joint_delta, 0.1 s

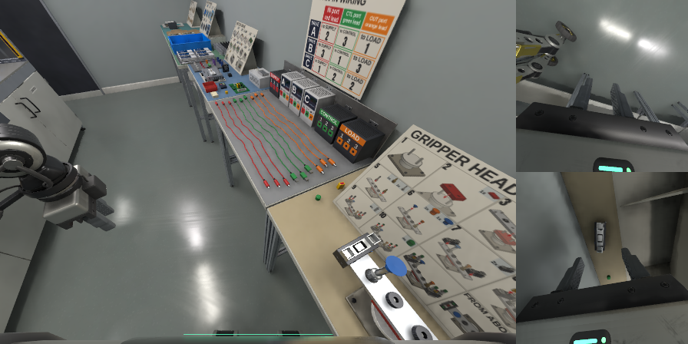R joints 81 101 -82 89 -88 89 144, 291 -599 1040, 0 0 -100, -41 91 0, 69. L joints 89 90 -99 130 -97 82 163, 301 350 990, 0 0 -100, 84 54 0, 34. Torso joints 490. Base. Head 0 49. Camera 118 0 1360, 66 0 -75, 0 -100 0

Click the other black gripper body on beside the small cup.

R468489465501493447521500 L500500500500500500500500 B500500500 E500500
